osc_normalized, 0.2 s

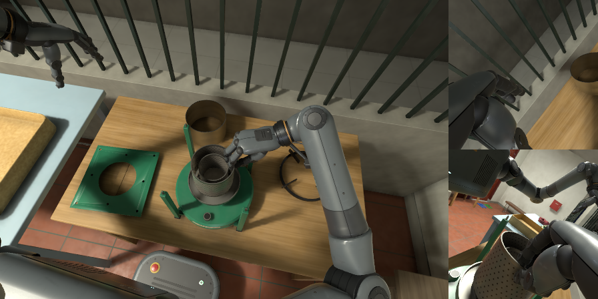R 452 -169 959, -23 37 -90, -29 86 43, 0, tips 17 41 123, 24 56 124, 6 55 124, -14 43 56. L 534 268 1106, 0 0 -100, -97 26 0, 96, tips 17 13 122, 29 -106 123, 6 -107 125, -18 -107 121. Base. Camera 180 -206 1520, 48 12 -87, 27 -96 1

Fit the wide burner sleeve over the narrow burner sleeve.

[0.008, -0.002, -0.050, -0.009, -0.013, 0.000, 1.00, 0.000, 0.000, 0.000, 0.000, 0.000, 0.000, 0.000, 0.000, 0.000, 0.000, 0.000, 0.000, 0.000, 0.000, 0.000, 0.000, 0.000, 0.000, -1.00, 0.000, 0.000, 0.000, 0.000, 0.000, 0.000, 0.000, 0.000, 0.000, 0.000, 0.000, 0.000, 0.000, 0.000, 0.000]
